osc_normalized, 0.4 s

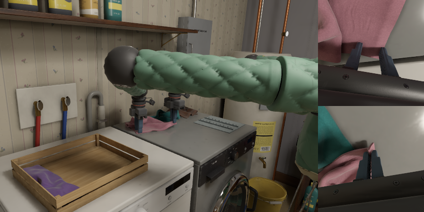R 794 -34 41, 0 0 -100, -100 5 0, 4. L 873 152 15, 0 0 -100, -93 36 0, 36. Base. Camera 35 944 449, 64 -72 -26, -74 -67 4

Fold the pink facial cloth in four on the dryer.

[0.000, 0.000, 0.000, 0.000, 0.000, 0.000, 0.91, 0.029, -0.005, 0.003, -0.004, -0.002, 0.001, 0.50, 0.000, 0.000, 0.000]
